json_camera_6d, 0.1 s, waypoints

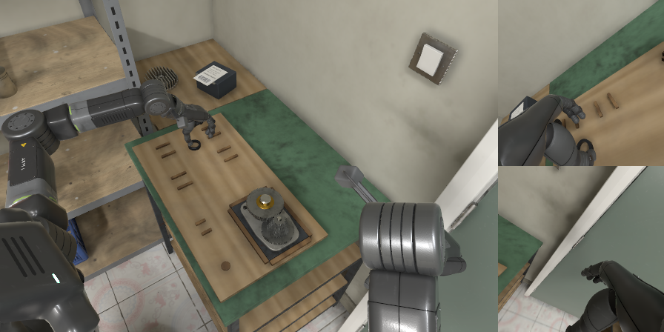R 235 154 527, -2 66 76, 89 -33 31, 96, tips 15 -12 123, 21 106 124, 4 106 125, -13 107 122, -28 104 102. L -154 -90 1070, -1 65 76, -79 46 -40, 53, tips 15 -13 124, 24 -81 125, 6 -81 125, -10 -40 66, -21 -39 60. Base. Camera 842, 2 -65 -76
{"right": {"position": [0.235, 0.154, 0.527], "rotation": [-0.447, -0.681, 0.580, 0.894, -0.326, 0.306], "gripper": 0.096, "thumb": [0.015, -0.012, 0.123], "index": [0.021, 0.106, 0.124], "middle": [0.004, 0.106, 0.125], "ring": [-0.013, 0.107, 0.122], "little": [-0.028, 0.104, 0.102]}, "left": {"position": [-0.154, -0.090, 1.070], "rotation": [0.614, 0.601, -0.513, -0.790, 0.462, -0.404], "gripper": 0.053, "thumb": [0.015, -0.013, 0.124], "index": [0.024, -0.081, 0.125], "middle": [0.006, -0.081, 0.125], "ring": [-0.010, -0.040, 0.066], "little": [-0.021, -0.039, 0.060]}, "base": [0.000, 0.000, 0.000]}

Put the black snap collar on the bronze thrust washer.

{"right": {"position": [0.235, 0.154, 0.527], "rotation": [-0.447, -0.682, 0.579, 0.894, -0.327, 0.305], "gripper": 0.096, "thumb": [0.015, -0.012, 0.123], "index": [0.021, 0.106, 0.124], "middle": [0.004, 0.106, 0.125], "ring": [-0.013, 0.107, 0.122], "little": [-0.028, 0.104, 0.102]}, "left": {"position": [-0.173, -0.094, 1.089], "rotation": [0.632, 0.596, -0.496, -0.775, 0.473, -0.419], "gripper": 0.053, "thumb": [0.015, -0.012, 0.124], "index": [0.023, -0.081, 0.125], "middle": [0.007, -0.080, 0.125], "ring": [-0.010, -0.040, 0.066], "little": [-0.021, -0.039, 0.059]}, "base": [0.000, 0.000, 0.000]}
